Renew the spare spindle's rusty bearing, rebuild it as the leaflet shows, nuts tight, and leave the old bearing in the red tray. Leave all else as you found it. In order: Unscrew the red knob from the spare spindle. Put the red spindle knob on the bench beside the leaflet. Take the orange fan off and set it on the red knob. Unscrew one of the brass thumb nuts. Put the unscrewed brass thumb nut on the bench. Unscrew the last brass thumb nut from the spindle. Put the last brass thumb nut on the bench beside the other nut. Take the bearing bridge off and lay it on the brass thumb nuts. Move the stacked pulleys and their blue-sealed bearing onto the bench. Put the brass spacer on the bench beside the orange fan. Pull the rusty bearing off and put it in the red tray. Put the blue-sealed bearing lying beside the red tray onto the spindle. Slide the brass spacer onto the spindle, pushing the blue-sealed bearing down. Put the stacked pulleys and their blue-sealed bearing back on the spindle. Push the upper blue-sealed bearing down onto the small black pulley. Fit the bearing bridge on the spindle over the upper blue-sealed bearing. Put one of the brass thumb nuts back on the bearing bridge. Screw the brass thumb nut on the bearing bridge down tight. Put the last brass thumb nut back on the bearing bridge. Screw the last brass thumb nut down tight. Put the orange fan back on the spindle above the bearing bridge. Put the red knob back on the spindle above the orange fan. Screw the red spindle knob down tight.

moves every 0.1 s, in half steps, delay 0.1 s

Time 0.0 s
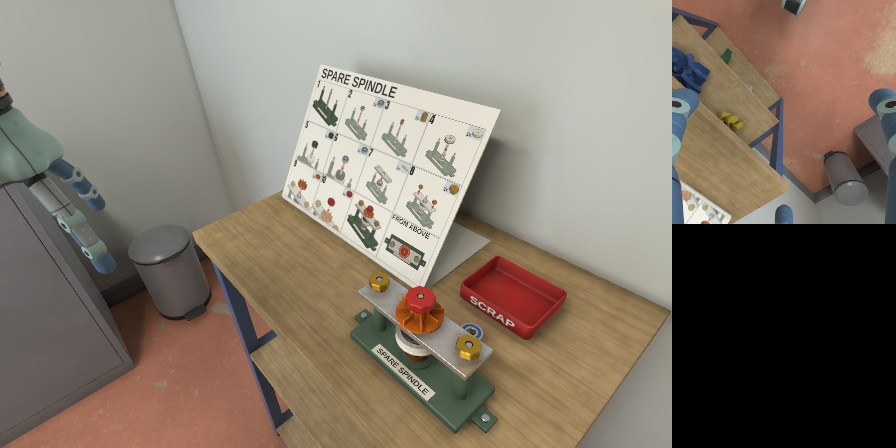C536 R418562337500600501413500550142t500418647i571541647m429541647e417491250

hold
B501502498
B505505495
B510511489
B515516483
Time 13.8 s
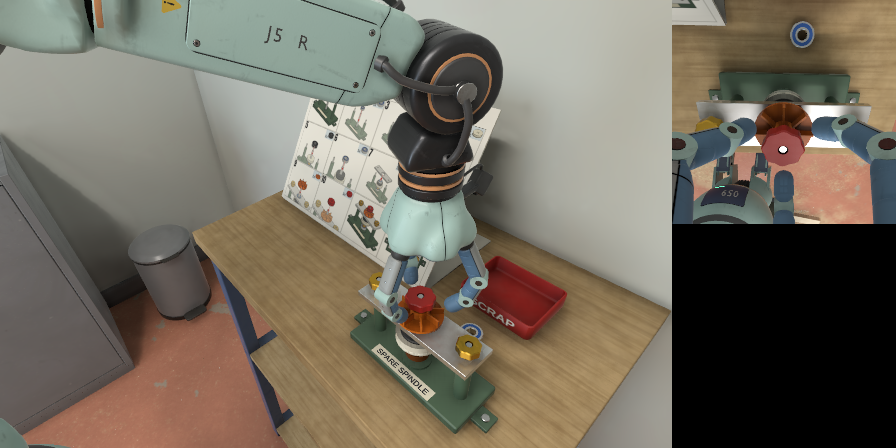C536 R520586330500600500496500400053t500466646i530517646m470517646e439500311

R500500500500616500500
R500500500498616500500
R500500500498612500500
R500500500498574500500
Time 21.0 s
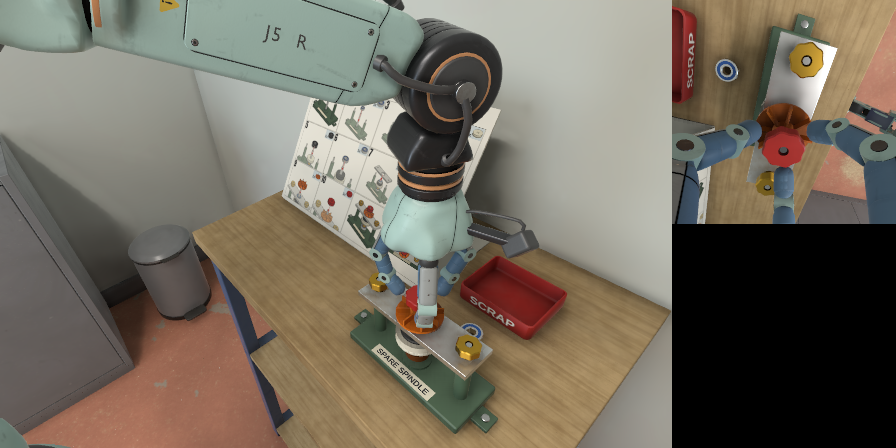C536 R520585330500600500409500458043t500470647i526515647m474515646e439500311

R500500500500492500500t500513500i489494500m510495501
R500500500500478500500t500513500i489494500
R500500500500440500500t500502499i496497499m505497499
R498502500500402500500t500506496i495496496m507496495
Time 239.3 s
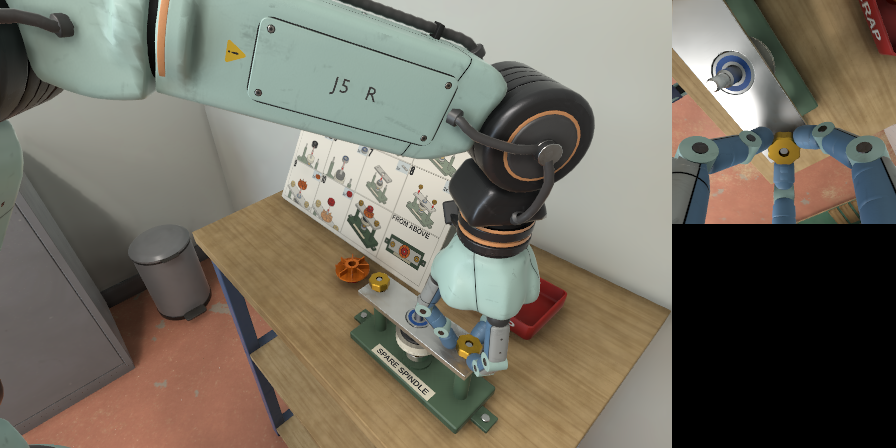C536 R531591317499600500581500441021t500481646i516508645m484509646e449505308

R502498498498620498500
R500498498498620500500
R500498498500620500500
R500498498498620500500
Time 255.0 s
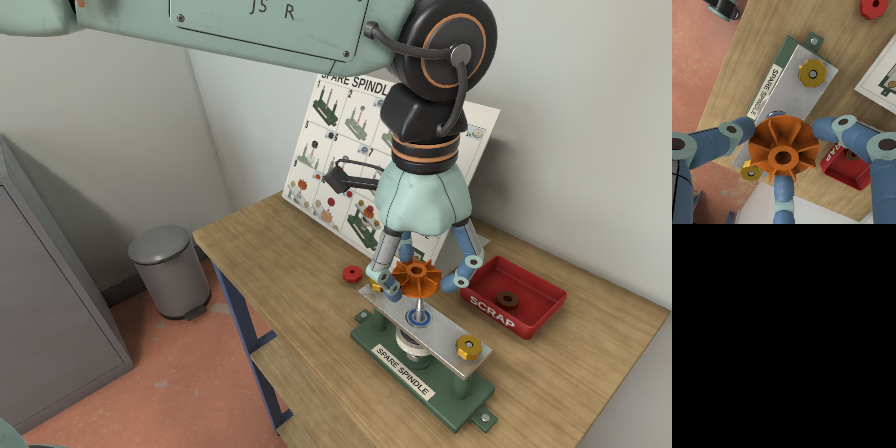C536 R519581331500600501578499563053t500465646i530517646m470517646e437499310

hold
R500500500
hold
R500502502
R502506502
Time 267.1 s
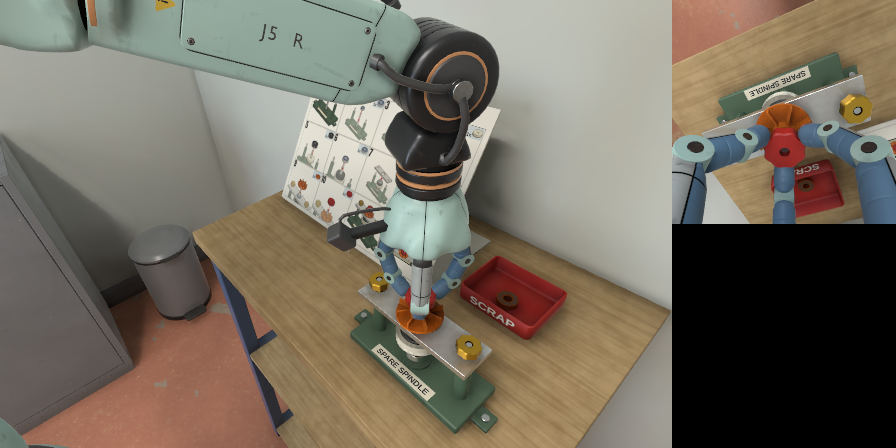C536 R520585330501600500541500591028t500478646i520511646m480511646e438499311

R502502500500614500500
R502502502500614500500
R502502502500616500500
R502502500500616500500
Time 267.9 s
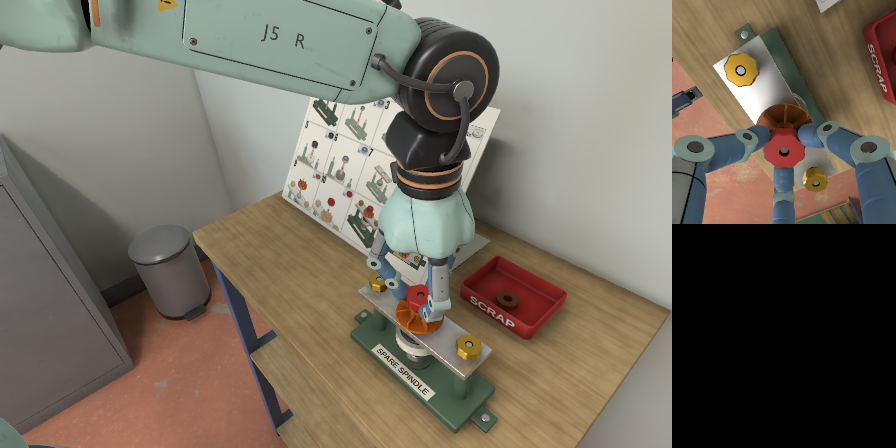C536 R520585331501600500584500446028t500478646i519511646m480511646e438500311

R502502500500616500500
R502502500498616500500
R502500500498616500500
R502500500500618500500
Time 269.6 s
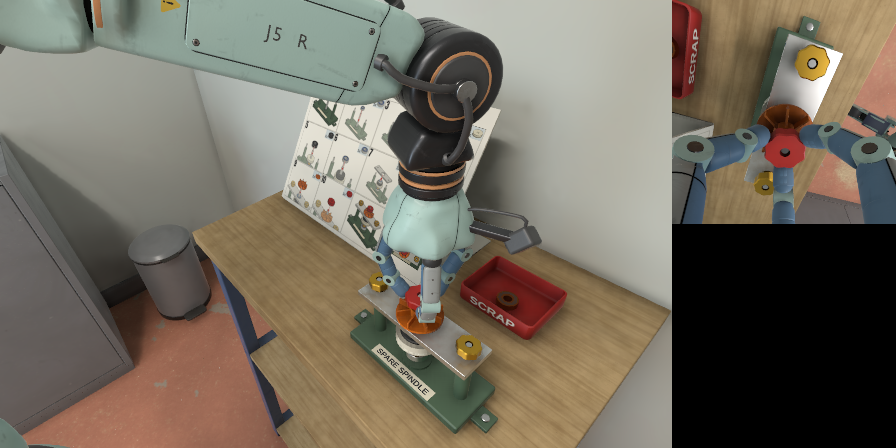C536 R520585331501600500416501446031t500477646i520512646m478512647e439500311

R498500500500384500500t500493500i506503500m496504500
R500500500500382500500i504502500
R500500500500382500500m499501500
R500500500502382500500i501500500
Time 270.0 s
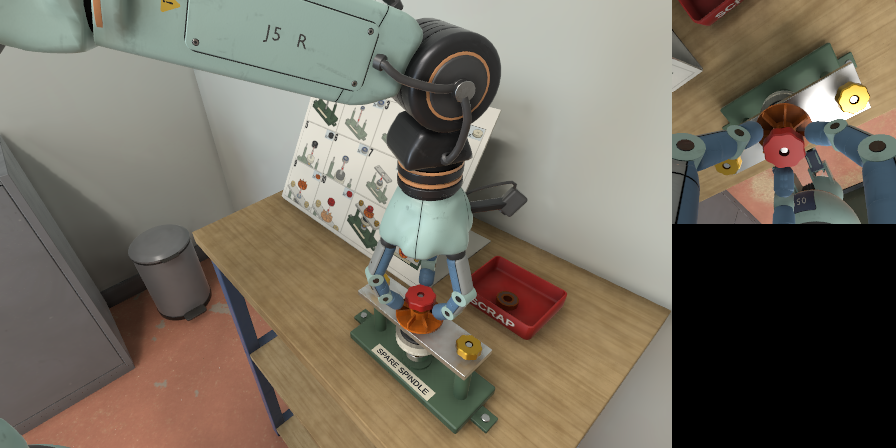C536 R520586331500600500485500401043t500470646i525515646m474515647e439500311

R500500500502382500500
R500500498500382500500
R500500500500380500500
R500500500500382500500
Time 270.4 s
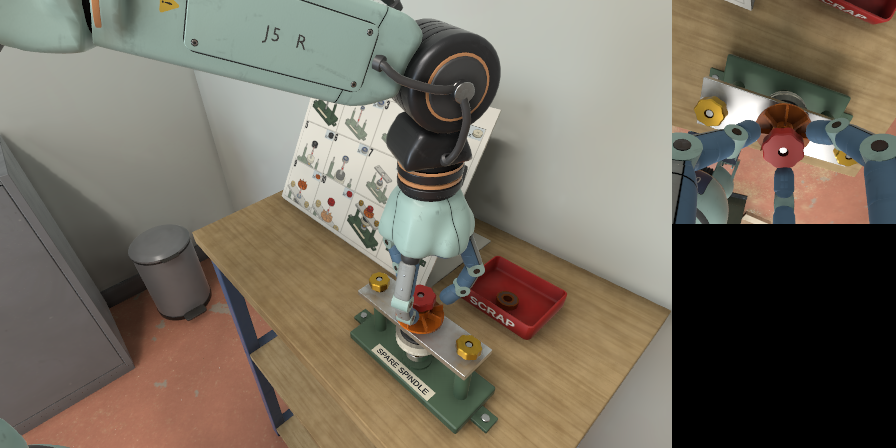C536 R520585331501600500567499425043t500470646i525515646m474515647e438500311

R500500500500382500500
R500500500500382502500
R500500500500382502500
R500500500502380500500
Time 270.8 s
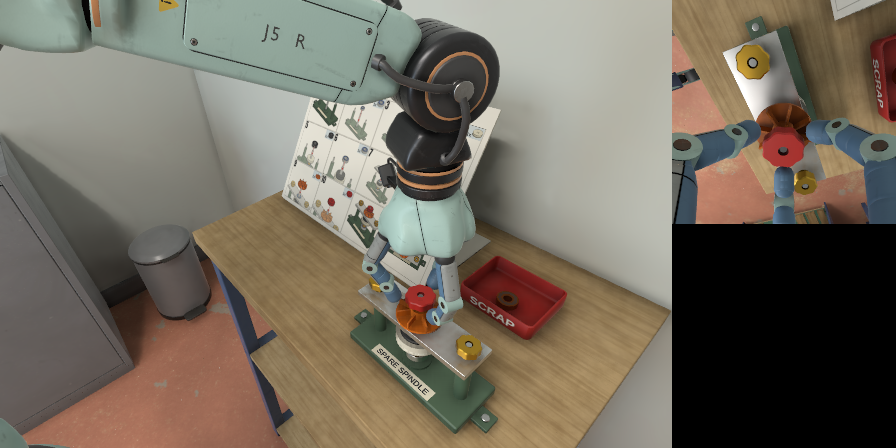C536 R520585331500600500600500504043t500470646i525515646m474515647e439500311

R500500500502380500500
R500500500500380500500
R500500500500382500500
R500500500500382500500
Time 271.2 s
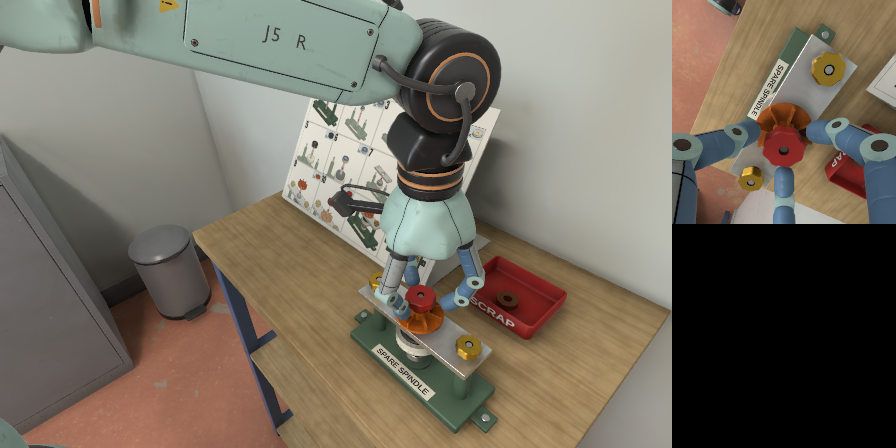C536 R520585331501600500560500580043t500470646i525515646m474515647e438500311

R500500500500382500500
R500500500500382500500
R500500500500382500500
R500500500502380500500
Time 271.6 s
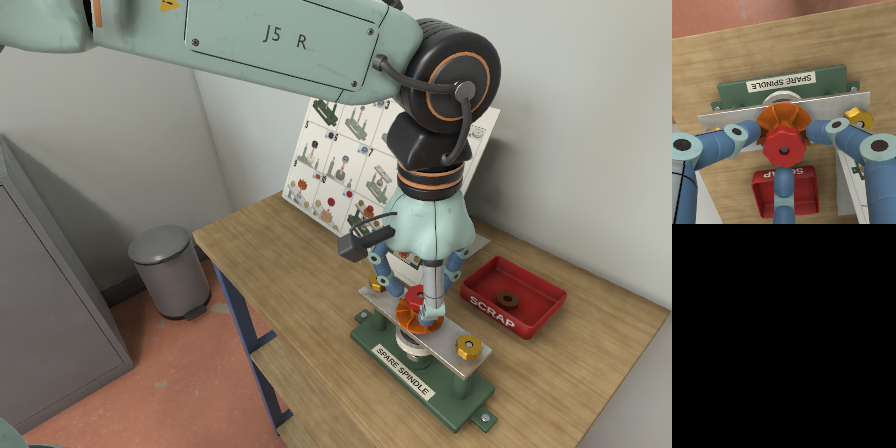C536 R520585331501600500477500597043t500470646i525515646m474515647e438500311

R500500500502380500500
R500500500500382500500
R500500500500382500500
R500500500500390500500
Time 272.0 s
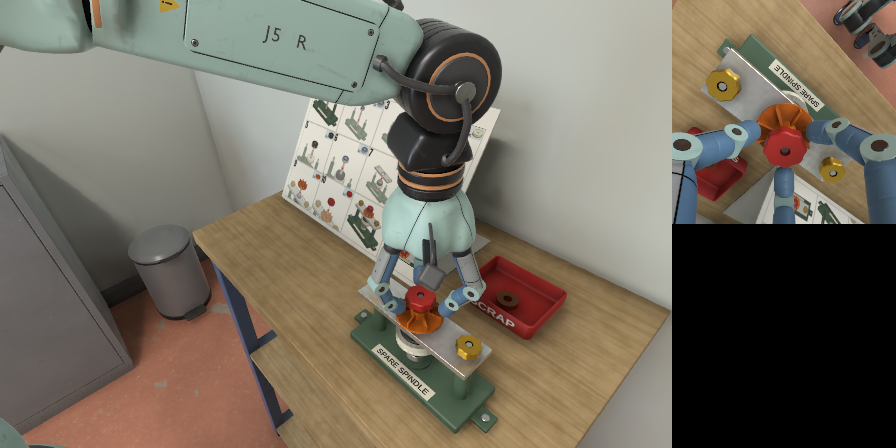C536 R520585331500600500410500543043t500470646i525515646m474515647e439500311

R500500500500430500500
hold
hold
R500500500500500500500
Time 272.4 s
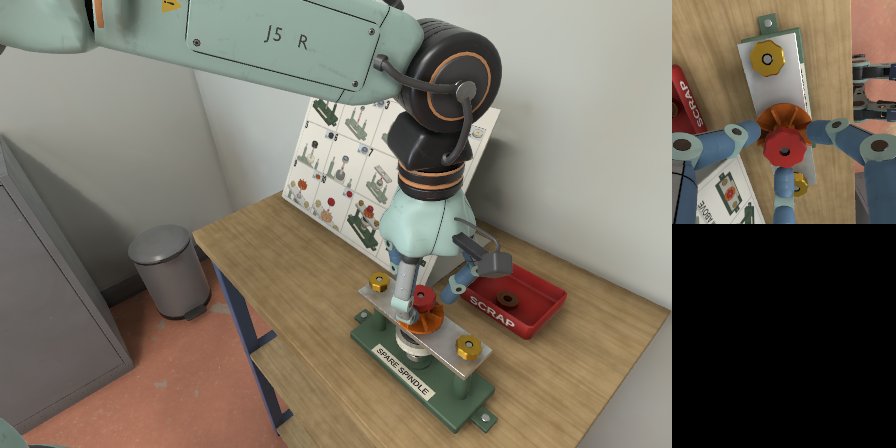C536 R520585331500600500400500502043t500470646i525515646m474515647e439500311

hold
R500498500500502500500t500505500i495497500m505497500
R500500500500508500500t500511500i490494500m510494500
R500500500500522500500t500511500m510494500
R500500500500560500500t500510500i491495500m506496500
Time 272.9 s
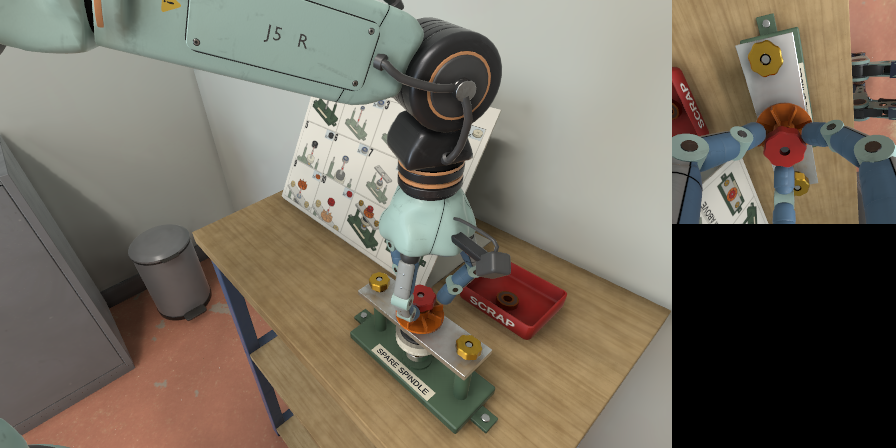C536 R520585331500600500400500510030t500477647i521511647m480512647e439500311

R500500500500596500500t500503498i494497497m506496497
R500502500500614500500t500508495i487494492m512492492
R500502500498618500500t500512493i482491489m517489489
R500500500498618500500
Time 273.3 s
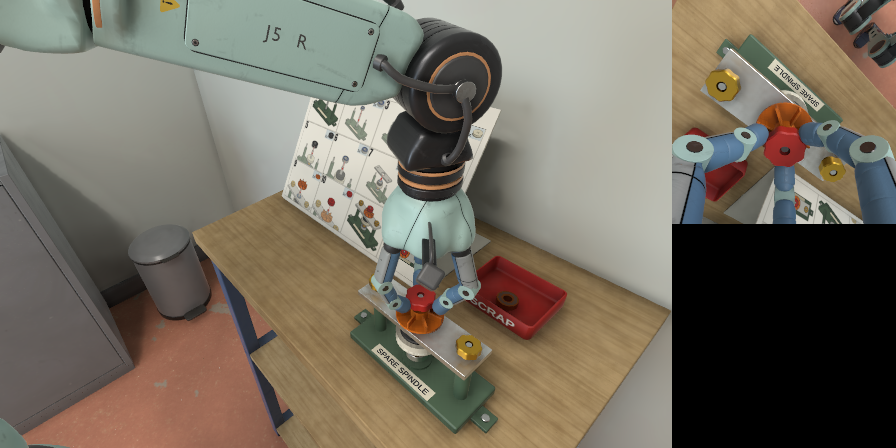C536 R520586331500600500437500577029t500477646i520511646m481511646e439500311

R500498500500620500500i483492491
R500498500500620500500m515491492
R500498500500618500500
R500498500500618500500
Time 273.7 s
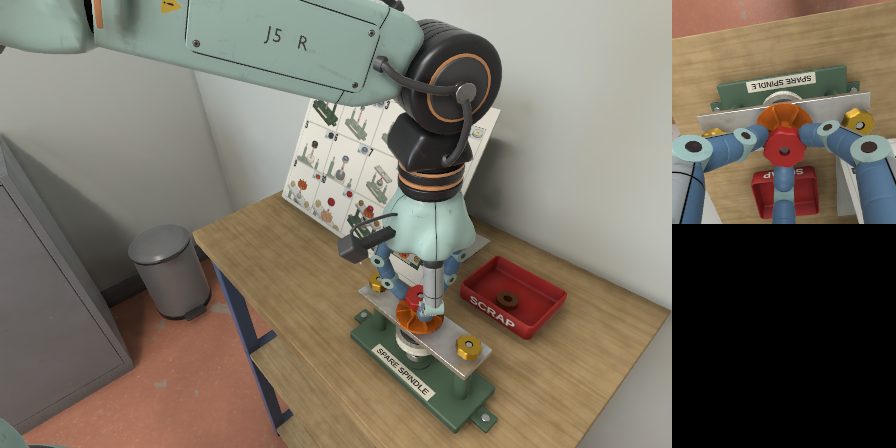C536 R520586331500600500520500598028t500477646i520510646m481511646e439500311

R500498500498620500500
R500498500498618500500
R500498500500620500500
R500498500500620500500
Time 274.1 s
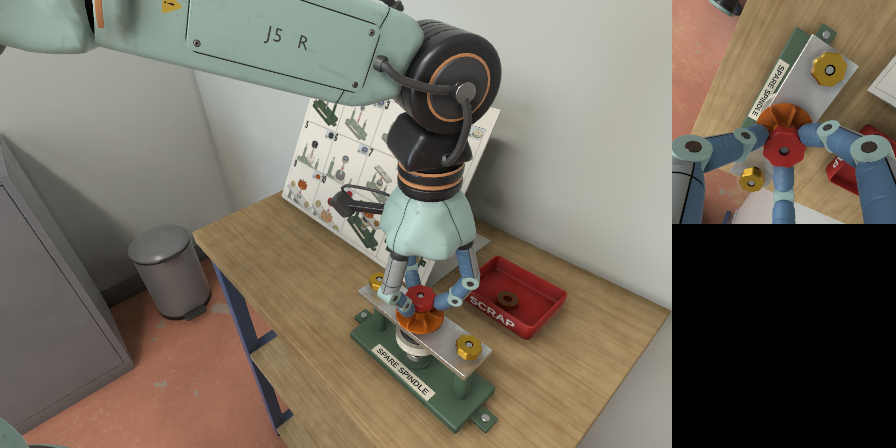C536 R520586330500600500588500547028t500477646i520510646m481511646e439500311

R500498500500620500500
R500498500500620500500
R500498500498620500500
R502498500498620500500
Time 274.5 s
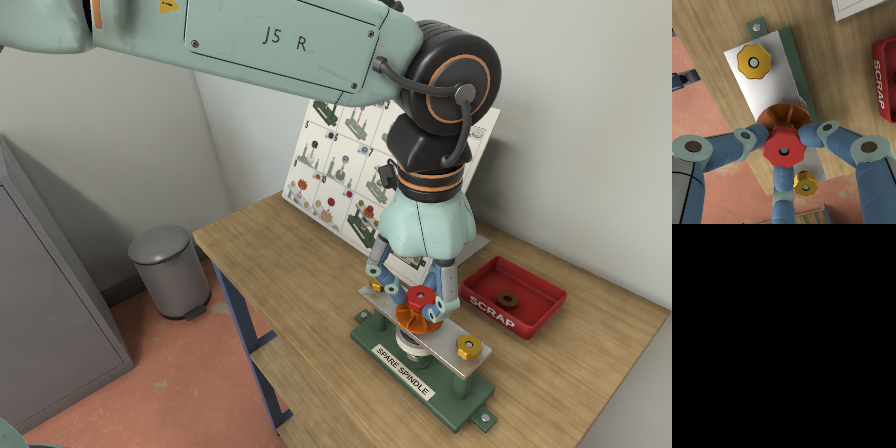C536 R520586330500600500592500461028t500477646i520510646m481511646e439500311

R502498500500618500500
R500498500500618498500
R500498500498618500500
R502498500498620500500
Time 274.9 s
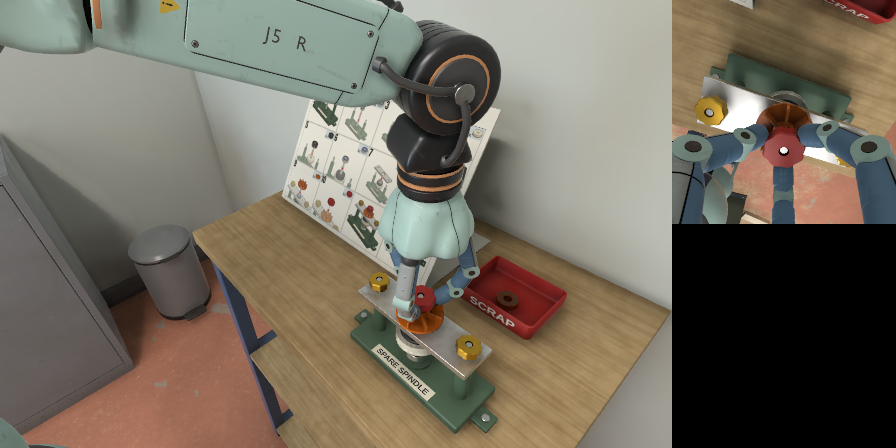C536 R520586331500600500528500404028t500477646i520510646m481510646e439500311

R502498500500618500500
R500498500500620498500
R500498500498620500500
R500498500498618500500
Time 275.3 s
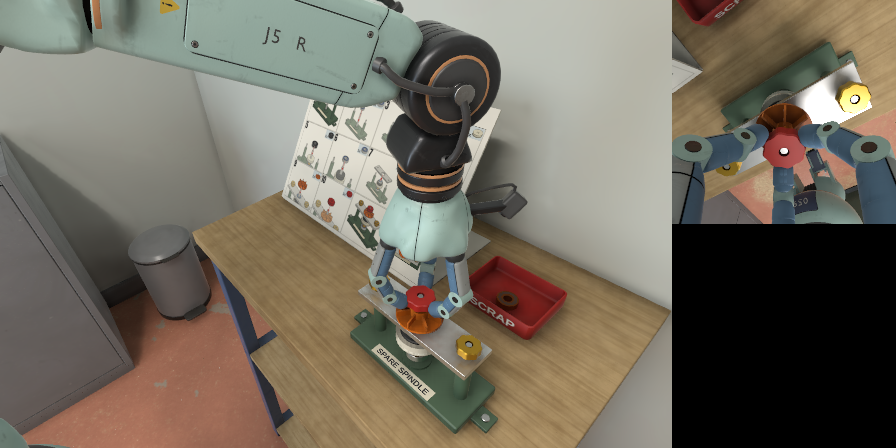C536 R520586331500600500443500418028t500477646i519511646m480511646e439500311

R500498500498610500500
R500498500500570500500
R500498500500524500500
hold
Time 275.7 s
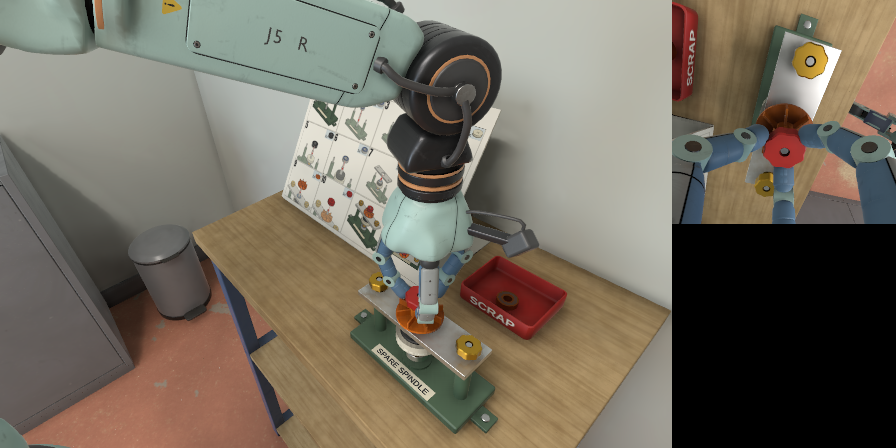C536 R520586331500600500409500458028t500477646i519511646m481511646e439500311

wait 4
R500496498
hold
hold
R500496500500494500500t500509496i488494495m512494494
R500496500500478500500t500503499i496498499m504498499
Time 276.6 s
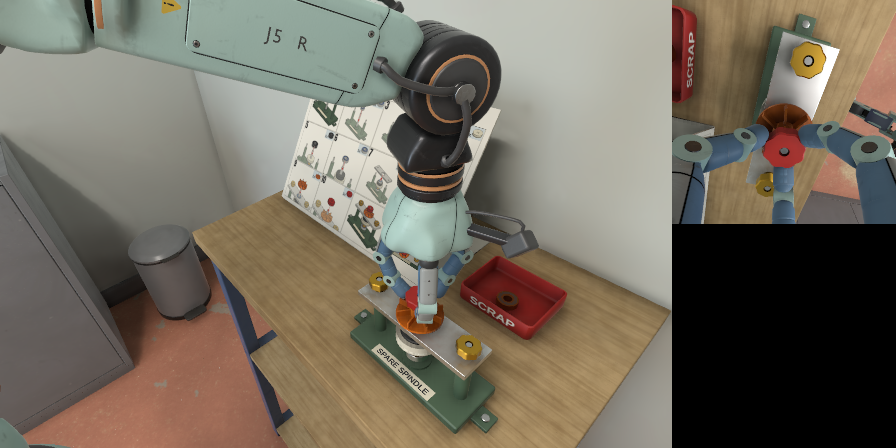C536 R520586331500600500410500456029t500477646i519511646m480511646e439500311

R500496500500440500500t500499500i501500500m499501500
R500496500500402500500t500497500i503501500m498502500
R500498498502386500500t500495500i504501500m497503500
R500500498502380500500t500496500
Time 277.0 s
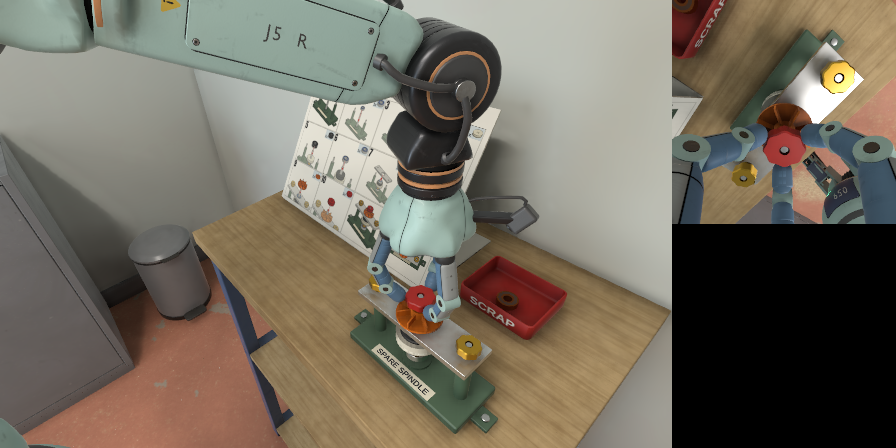C536 R520585331500600500453500412035t500474646i522513646m477512647e438500311

R500502500500382500500i503501500m497502500
R500502502500380500500t500499500
R500500500500382500500t500499501i502501500m498501500
R500500500502380500500i502501500m499501500
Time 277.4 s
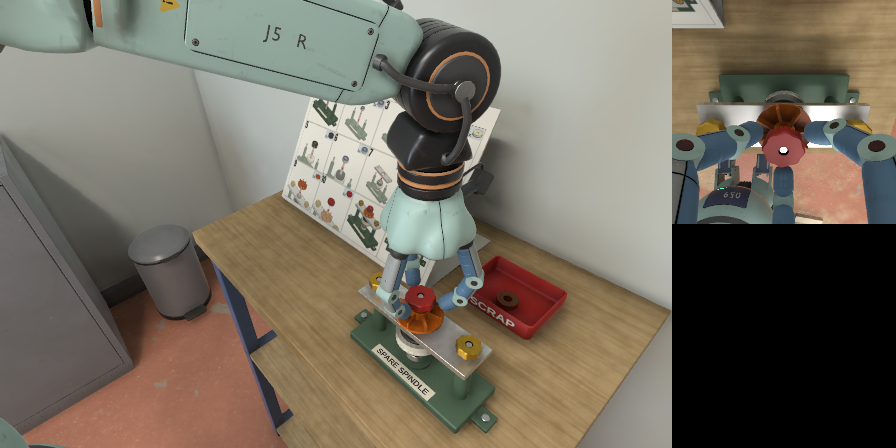C536 R520585331501600500538500408041t500472646i525514646m475514647e438500311

R500500500502382500500t500499500
R500500500500380500500t500499500
R500500500500382500500
R500500500500382502500
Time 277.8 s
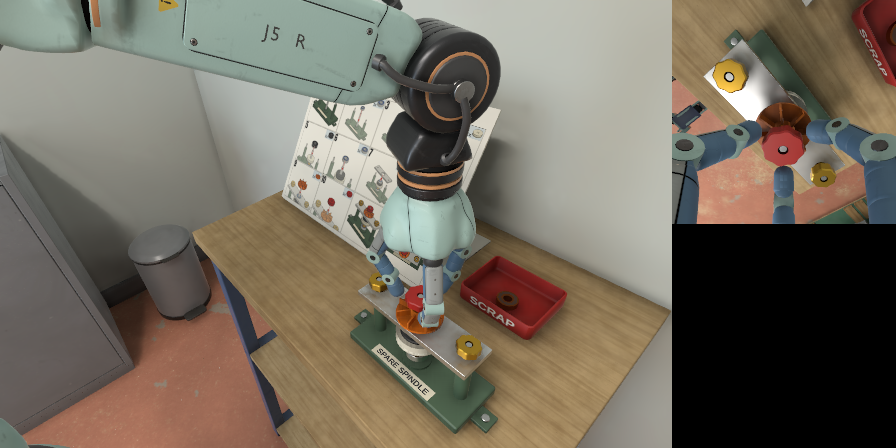C536 R520585331501600500596499471043t500470647i526515646m474515647e438500311

R500500500500382502500
R500500500502382500500
R500500500502380500500
R500500500500382500500
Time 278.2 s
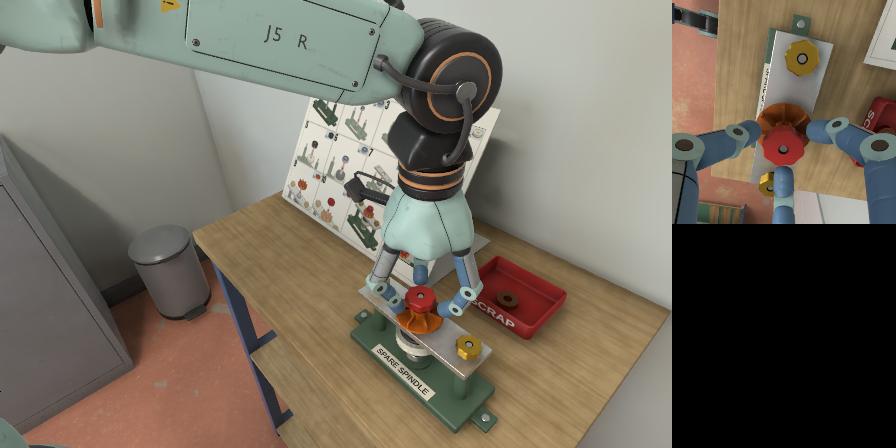C536 R520585330500600500583500556043t500470647i526515646m474515647e439500311

R500500500500380500500
R500500500502382500500
R500500500502382500500
R500500500500384500500
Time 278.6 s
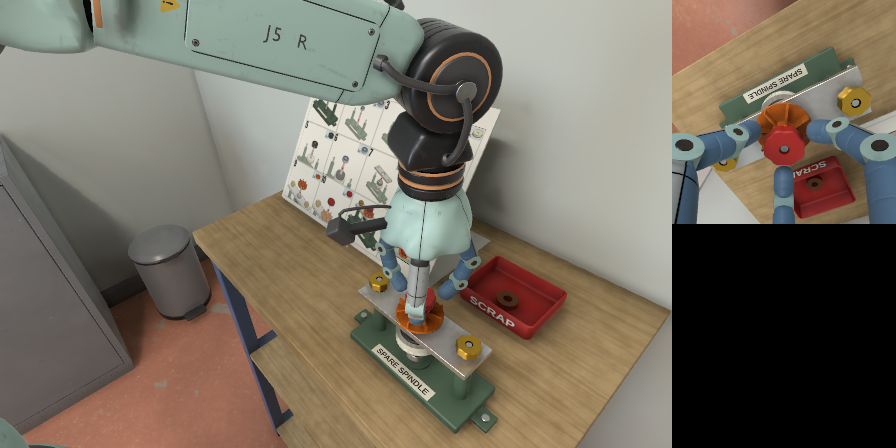C536 R520585330500600501510499600043t500470647i526515646m474515647e439500311

R500500500500380500500
R500500500500382500500
R500500500502382500500
R500500500502382500500
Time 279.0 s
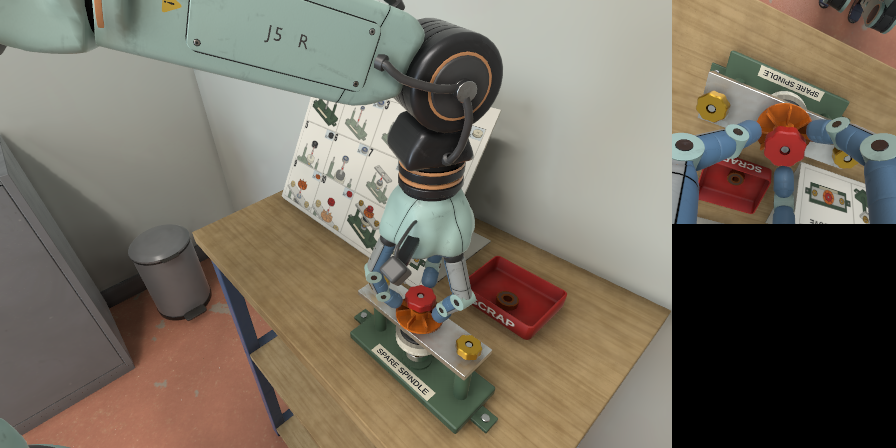C536 R520585331500600500429500570043t500470647i526515646m474515647e439500311

R500500500500380500500
R500500500500390500500
R500500500502432500500
R500500500502474500500
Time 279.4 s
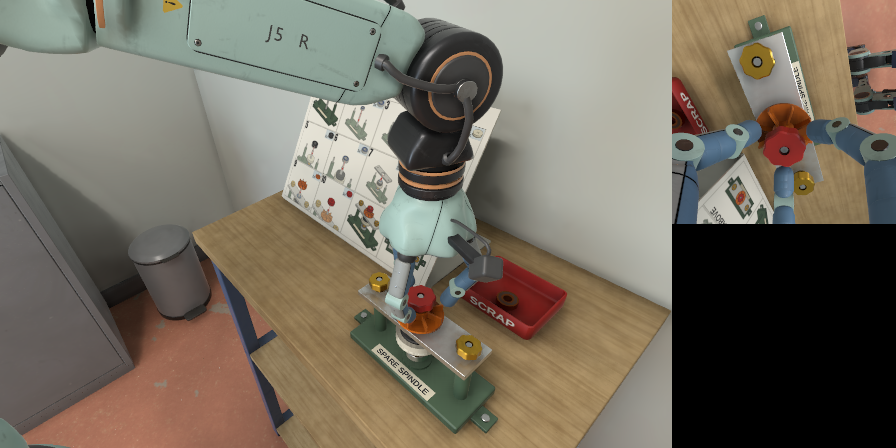C536 R520585331500600500400500504043t500470647i526515646m474515647e439500311

hold
hold
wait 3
R500502500
hold
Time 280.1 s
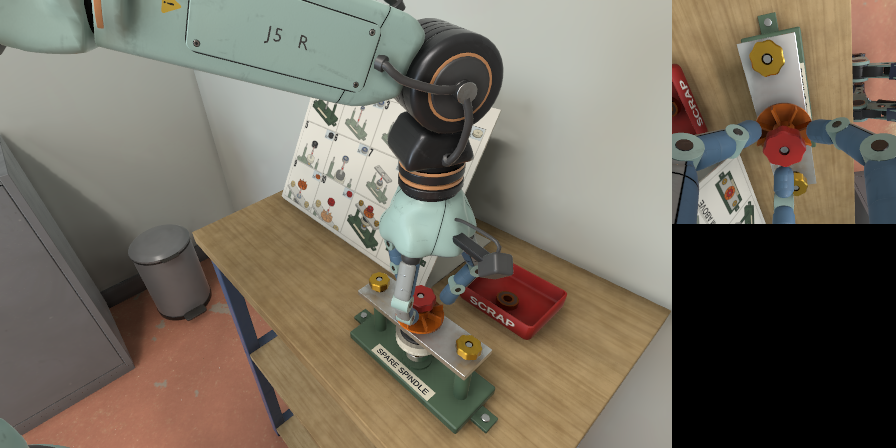C536 R520586331500600500400500502043t500470647i526515646m474515647e439500311

hold
hold
R500500500500508500500t500512500i490495500m511494500
R500500500498522498500
R500500500498560500500t500512500i490494500m511494500
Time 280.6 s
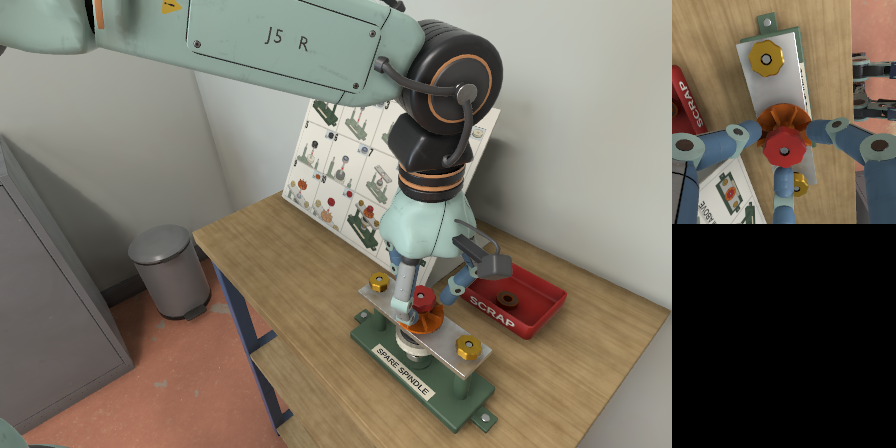C536 R520586331500600500400500507034t500475647i523513647m478513647e439500311

R500500498500596500500t500502498i498499498m503498497
R500502498500614500500t500507495i491496495m508494494
R498502498498620500500t500512493i485492491m515490490
R500500500498620500500t500513493i484491491m517489490
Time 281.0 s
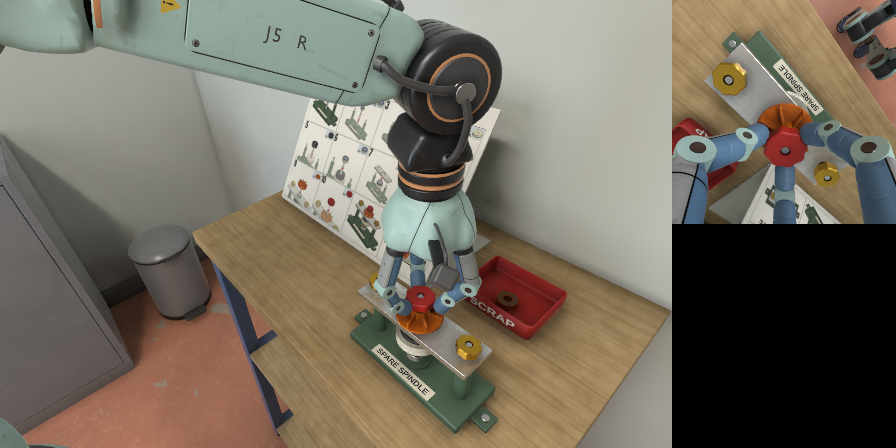C536 R520586330500600500429500570030t500477646i520511646m480512647e439500311

R500498500500618500500t500513494
R500498500500620500500m516490492
R500498500500620500500i484492492m515490492
R500498500498618500500
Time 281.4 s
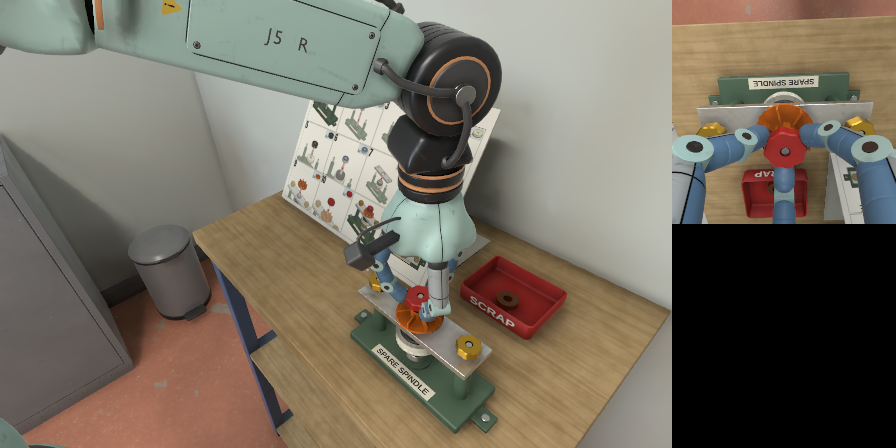C536 R520586330500600500508500600028t500478646i520511646m481511646e439500311

R500498500498620500500
R500498500500620500500
R500498500500618498500
R500498500498622500500
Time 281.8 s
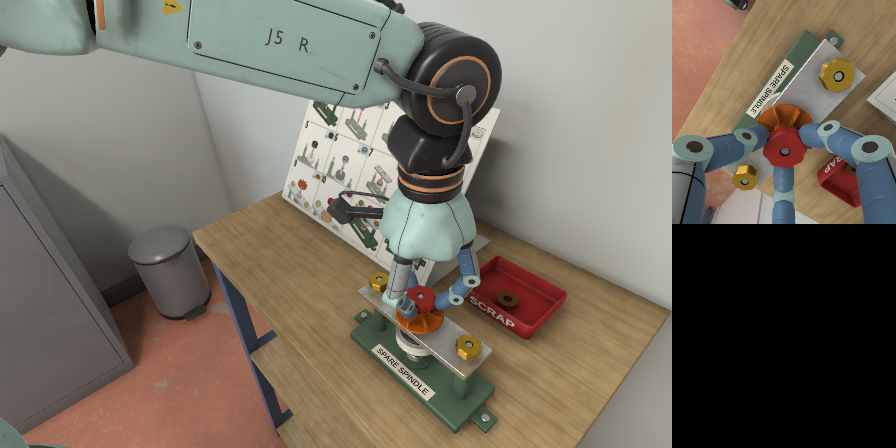C536 R520586330500600500583500556028t500478646i520511646m481511646e439500311

R502498500500618500500
R502498500500616500500
R500498500498620500500
R502498500498620500500
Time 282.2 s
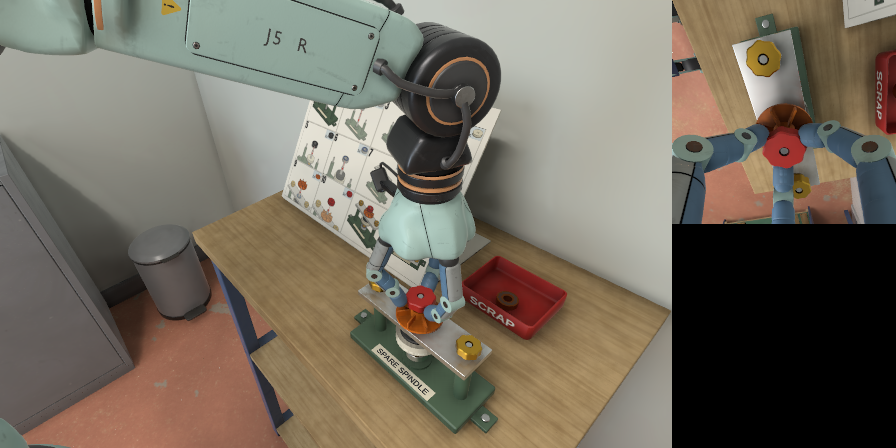C536 R520586330500600500596500472028t500477646i520511646m481510646e439500311

R502498500500620498500
R502498500500620498500
R502498500498618500500
R502498500498618500500
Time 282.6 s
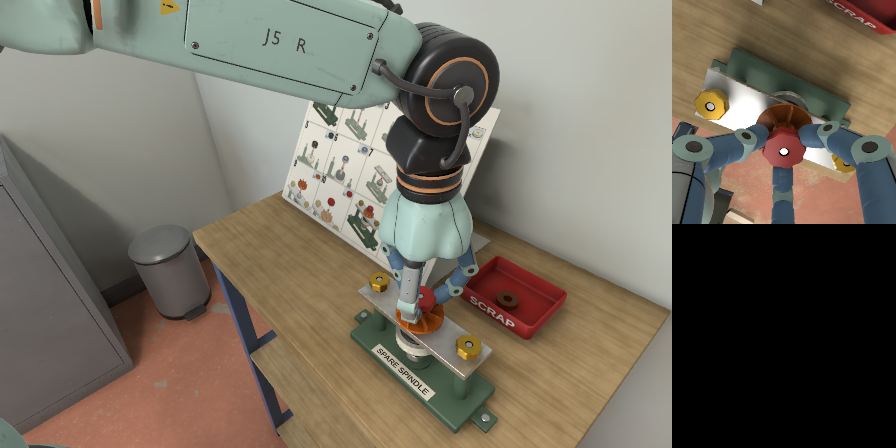C536 R520586331500600500538500407028t500477646i519511645m480510646e439500311

R502498498500618500500
R500498498500620498500
R500498498498620500500
R502498498498618500500
